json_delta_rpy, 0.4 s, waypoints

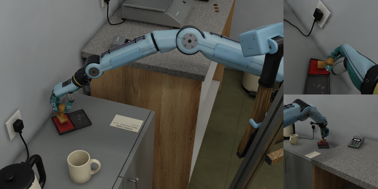R 663 733 94, 6 16 -99, 32 93 17, 21, tips 15 28 124, 21 65 126, 4 64 125, -12 58 122, -28 61 109. Camera -557 972 1103, 71 -35 -61, -44 -90 1

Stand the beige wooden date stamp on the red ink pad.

{"arm": {"position": {"x": 0.6, "y": -0.1, "z": -23.0}, "rotation": {"roll": -4.8, "pitch": 1.9, "yaw": 0.0}, "grip": 0.07, "thumb": {"thumb_x": -0.2, "thumb_y": 2.3, "thumb_z": -0.6}, "index": {"index_x": -0.2, "index_y": -3.1, "index_z": -0.5}, "middle": {"middle_x": 0.5, "middle_y": -0.2, "middle_z": -0.1}, "ring": {"ring_x": 0.0, "ring_y": -0.1, "ring_z": 0.0}, "little": {"little_x": 0.1, "little_y": 0.4, "little_z": 0.0}}}
